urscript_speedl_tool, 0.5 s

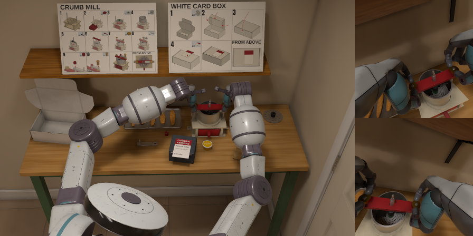R 237 1311 1458, -24 97 8, 26 -1 97, 8, tips 20 38 132, 27 77 134, 9 56 78. L 92 1310 1453, 26 96 2, 3 2 -100, 9, tips 26 -38 133, 27 -78 134, 9 -56 78. Base. Camera 2303, 0 69 72, 100 -1 0

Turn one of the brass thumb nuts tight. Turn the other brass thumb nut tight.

speedl(in_tool([-0.001, -0.001, 0.000, 0.00, 0.00, 0.00]), a=5) # right
rq_move(229) # right
set_thumb([-0.008, -0.024, 0.007]) # right
set_index([-0.001, 0.022, 0.006]) # right
set_middle([0.000, 0.000, 0.000]) # right
speedl(in_tool([0.002, 0.001, -0.001, 0.00, 0.00, 0.00]), a=5) # left
rq_move(229) # left
set_thumb([0.003, 0.025, 0.008]) # left
set_index([-0.004, -0.024, 0.008]) # left
set_middle([0.000, 0.000, 0.000]) # left
set_base([0.000, 0.000, 0.000])
